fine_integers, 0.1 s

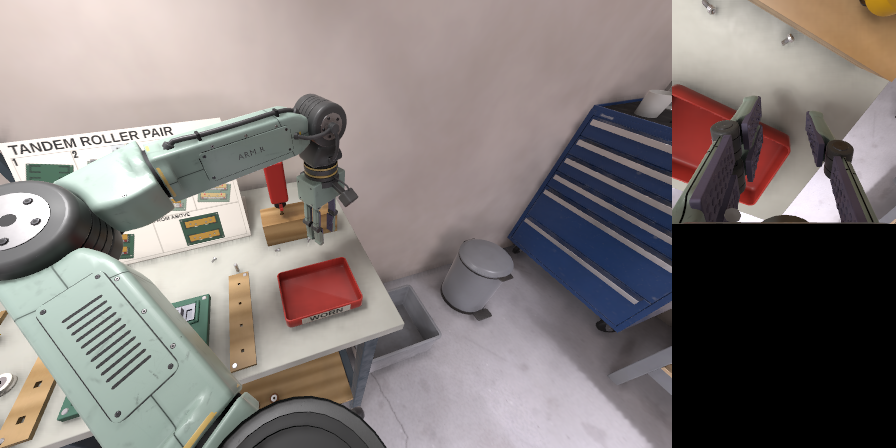R 642 -126 87, 0 1 -100, 47 -88 -1, 37. Base. Head -18 43. Camera 235 -26 486, 70 -23 -68, -31 -95 0
64239,-12629,8720,-30371,-7663,0,3727,0,0,0,-3128,7422

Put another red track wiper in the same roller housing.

65407,-17959,8644,-30838,-5457,-24,3727,0,-3,0,-3126,7422
